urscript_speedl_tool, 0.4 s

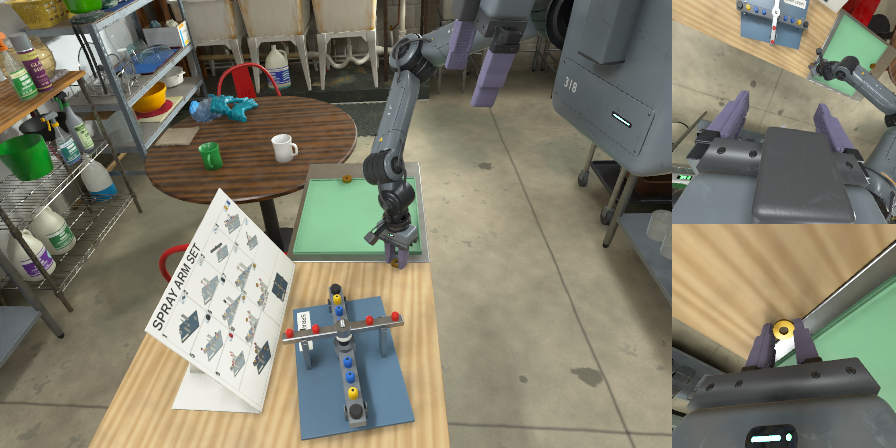R 95 824 850, 1 100 0, -77 1 64, 28. L 163 233 586, -17 98 11, -13 -13 98, 94. Base. Camera 1687, -5 63 78, 100 8 0

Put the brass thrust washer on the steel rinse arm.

speedl(in_tool([0.005, -0.002, -0.041, 0.00, 0.00, 0.00]), a=5) # right
rq_move(192) # right
speedl(in_tool([0.000, 0.000, 0.000, 0.00, 0.00, 0.00]), a=5) # left
rq_move(0) # left
set_base([0.000, 0.000, 0.000])
